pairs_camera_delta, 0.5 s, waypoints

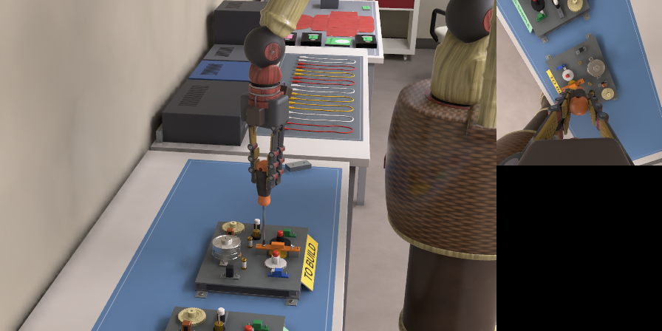R 35 21 1512, 1 92 40, -85 -20 48, 31. Base. Camera 847, 0 -91 -41

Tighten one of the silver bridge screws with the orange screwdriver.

position x=+0 y=+5 z=-2 rotation rx=-0.5 ry=+62.3 rz=+28.0 grip=-11 | base forward=+0 left=+0 turn_left=+0.0
